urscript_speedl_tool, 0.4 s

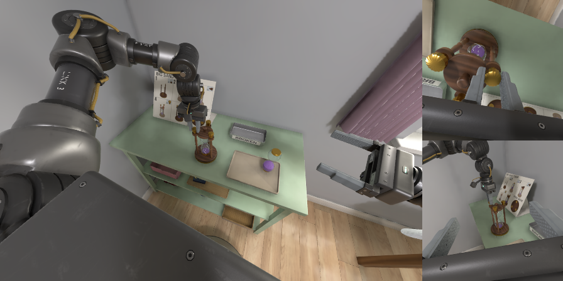R 286 266 201, -76 7 65, 64 -8 76, 110. L -75 445 460, 0 100 0, -96 0 28, 24. Camera 1450, 0 75 66, 100 0 0

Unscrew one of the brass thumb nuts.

speedl(in_tool([0.000, 0.000, 0.000, 0.00, 0.00, 0.00]), a=5) # right
rq_move(0) # right
speedl(in_tool([0.000, 0.000, 0.000, 0.00, 0.00, 0.01]), a=5) # left
rq_move(165) # left
